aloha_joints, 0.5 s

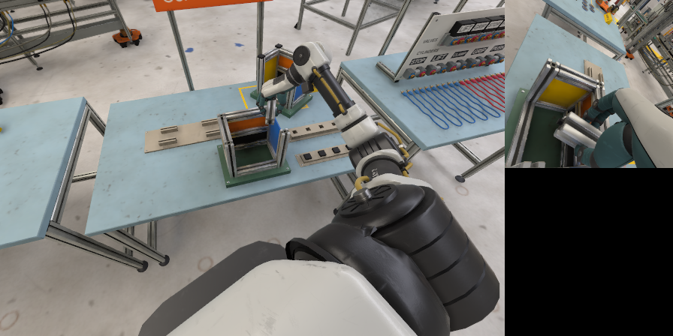R joints 24 52 93 79 -86 -41, 484 -425 290, 4 1 -100, 67 74 4, 22, tips 15 26 124, 24 63 125, 6 63 125, -10 43 56, -22 42 51. Torso joints 455. Base. Head -35 55. Camera 51 -48 766, 47 -33 -82, -57 -82 0
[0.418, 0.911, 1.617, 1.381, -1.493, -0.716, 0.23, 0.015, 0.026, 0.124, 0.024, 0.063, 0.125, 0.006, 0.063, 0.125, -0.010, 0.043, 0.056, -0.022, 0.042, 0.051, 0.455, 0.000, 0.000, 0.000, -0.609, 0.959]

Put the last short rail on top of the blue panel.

[0.620, 0.862, 1.314, 1.433, -1.767, -1.169, 0.07, 0.017, 0.044, 0.119, 0.022, 0.052, 0.122, 0.006, 0.054, 0.120, -0.010, 0.042, 0.056, -0.021, 0.042, 0.051, 0.455, 0.000, 0.000, 0.000, -0.608, 0.959]
